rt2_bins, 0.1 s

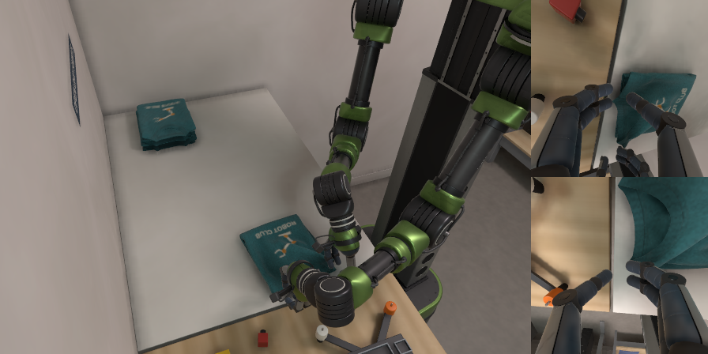R 450 188 870, 0 5 -100, -4 -100 -5, 19, tips 0 -19 145, 12 17 146, -12 17 146. L 604 188 875, -1 -37 -93, -3 -93 37, 18, tips 0 18 146, 12 -17 146, -12 -17 147. Base. Camera 951 625 1791, -38 -62 -69, -86 50 2

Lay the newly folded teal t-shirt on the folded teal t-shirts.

0 128 128 128 128 128 128 217 128 128 128 128 128 128 128 128 128 128 128 128 128 128 128 218 128 128 128 128 128 128 128 128 128 128 128 128
